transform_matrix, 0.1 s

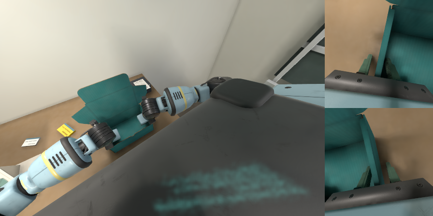R 444 -165 20, 33 -1 -94, -3 -100 0, 41. L 450 70 21, 35 14 -93, -3 -99 -16, 39. Base. Camera 121 -43 587, 49 -35 -80, -59 -81 0
right matrix: 0.942 -0.031 0.334 0.444 -0.030 -1.000 -0.007 -0.165 0.334 -0.004 -0.943 0.020; gripper: 0.041
left matrix: 0.935 -0.033 0.352 0.450 -0.088 -0.986 0.139 0.070 0.343 -0.161 -0.925 0.021; gripper: 0.039
base: 0.000 0.000 0.000

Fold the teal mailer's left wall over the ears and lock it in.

right matrix: 0.929 -0.031 0.370 0.446 -0.028 -1.000 -0.013 -0.164 0.370 0.001 -0.929 0.016
left matrix: 0.926 -0.030 0.377 0.453 -0.069 -0.993 0.091 0.069 0.372 -0.110 -0.922 0.016; gripper: 0.040
